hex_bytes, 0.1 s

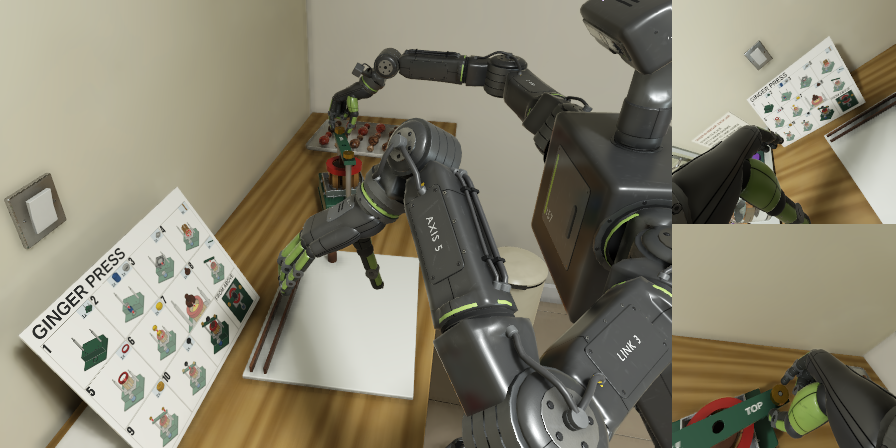R 8 533 1343, -18 96 -20, -77 -1 64, 23, tips 15 21 125, 15 73 126, 6 43 74, -10 40 66, -21 39 60. L -8 429 536, 0 100 0, 99 0 -10, 96, tips 15 12 123, 21 -106 124, 4 -106 125, -13 -107 122, -28 -104 102. Base. Camera 736, -1 54 84, 100 1 0

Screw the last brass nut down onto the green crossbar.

7FB8037FF8067F57F5C31800800800800800800800800800800800800800800800800800800800800800000800800800800800800800800800800800800800800800800800800
